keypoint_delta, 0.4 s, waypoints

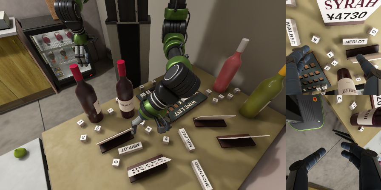R -305 374 610, -1 95 -33, 0 -33 -95, 37, tips 0 -28 146, 12 26 146, -12 26 146. L 27 446 258, -2 100 0, -98 -2 -20, 112, tips 0 65 145, 12 -64 146, -12 -64 147. Base. Camera 1389, 0 72 70, 100 1 0

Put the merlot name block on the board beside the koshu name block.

R500500500500502504500499496t500500500i500501501m500501501 L425571468512500483495498512t500500500i500500500m500501499 B500500500
